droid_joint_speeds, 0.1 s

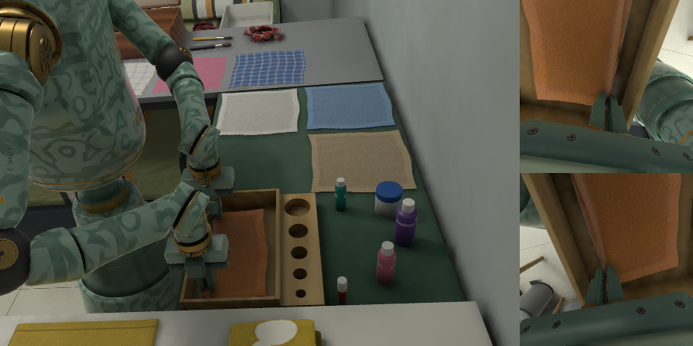R joints -8 60 -26 118 69 -88 -17, 268 -352 794, 1 1 -100, 99 -15 1, 6. L joints 44 -16 -87 67 72 -104 17, 290 -153 795, -1 0 -100, -99 16 1, 6. Torso joints 389. Base. Camera 387 -948 1537, 2 78 -63, 99 -10 -10

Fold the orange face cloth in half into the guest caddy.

[-0.03, 0.01, 0.01, 0.01, -0.02, 0.03, -0.01, 0.82, -0.01, 0.00, -0.01, 0.01, -0.01, 0.01, 0.01, 0.82, 0.000, 0.000, 0.000, 0.00]
